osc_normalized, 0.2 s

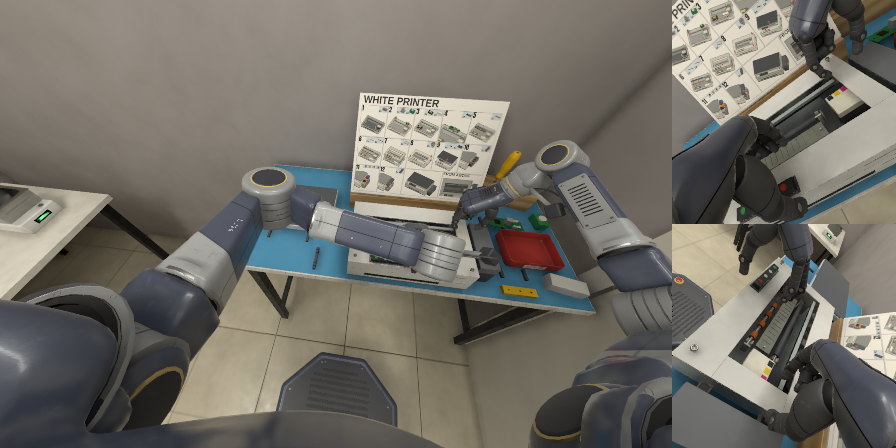R 530 -299 925, 0 -11 -99, 0 99 -11, 26, tips 15 18 124, 15 76 125, 6 43 74, -10 40 66, -22 39 60. L 420 -146 920, 3 -5 -100, -100 -1 -3, 68, tips 15 -5 124, 21 -88 125, 4 -88 125, -12 -89 122, -28 -91 109. Base. Camera 107 9 1431, 59 9 -80, 15 -99 0

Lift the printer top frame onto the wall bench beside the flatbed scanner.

[0.002, -0.006, -0.128, 0.000, 0.012, 0.000, 0.46, 0.000, 0.000, 0.000, 0.000, 0.000, 0.000, 0.000, 0.000, 0.000, 0.000, 0.000, 0.000, 0.000, 0.000, 0.000, -0.001, -0.001, -0.129, 0.000, 0.000, 0.000, -0.43, 0.000, 0.000, 0.000, 0.000, 0.000, 0.000, 0.000, 0.000, 0.000, 0.000, 0.000, 0.000, 0.000, 0.000, 0.000, 0.000, 0.000, 0.000]
